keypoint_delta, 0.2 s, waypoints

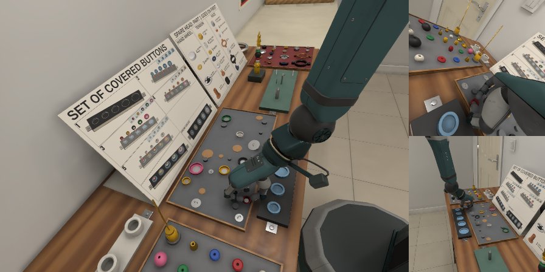R 46 463 258, -4 100 -7, -100 -4 -4, 6, tips 18 31 106, 18 60 108, 6 44 67. Camera 474, -8 68 73, 99 12 0

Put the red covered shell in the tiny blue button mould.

R502485499495500500504501501t500501499i500498498m500500500
